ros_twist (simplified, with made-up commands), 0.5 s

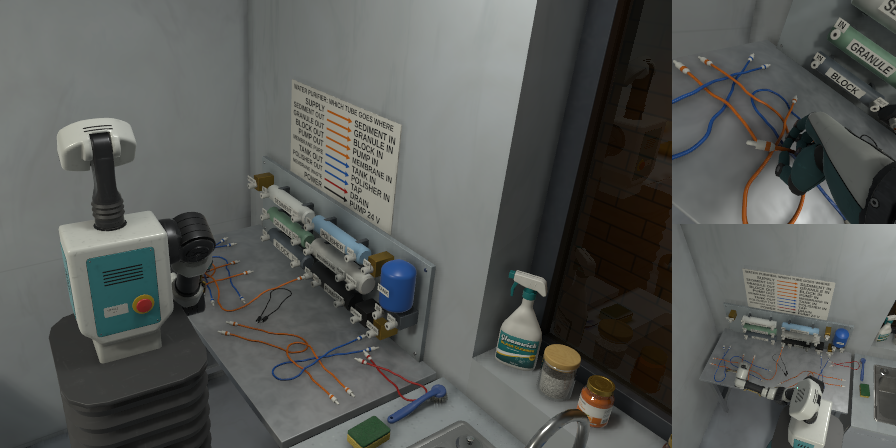R 562 -354 851, 19 5 -98, 26 -97 0, 0, tips 18 41 106, 19 57 107, 7 44 64, -9 41 58, -21 40 52. Base. Camera -1266 177 1970, 77 -46 -44, -49 -87 5

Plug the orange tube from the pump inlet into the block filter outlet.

twist: {linear: {x: 0.005, y: 0.009, z: 0.002}, angular: {x: 0.00, y: 0.00, z: 0.00}}
gripper: {position: 0.000}
thumb: {thumb_x: 0.000, thumb_y: 0.000, thumb_z: 0.000}
index: {index_x: 0.000, index_y: 0.000, index_z: 0.000}
middle: {middle_x: 0.000, middle_y: 0.002, middle_z: -0.002}
ring: {ring_x: -0.001, ring_y: 0.004, ring_z: -0.003}
little: {little_x: -0.001, little_y: 0.003, little_z: -0.003}
cmd_vel: {linear: {x: 0.000, y: 0.000}, angular: {z: 0.000}}
